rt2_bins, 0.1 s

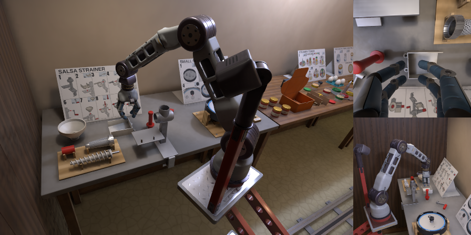R 804 181 111, 0 1 -100, 28 96 1, 26, tips 18 -21 146, 18 21 146, -18 21 146, -18 -21 146. Base. Camera 13 639 734, 57 -59 -57, -67 -74 10

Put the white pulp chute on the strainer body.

0 129 128 125 128 128 128 202 128 128 128 128 128 128 128 128 128 128 128 128 128 128 128
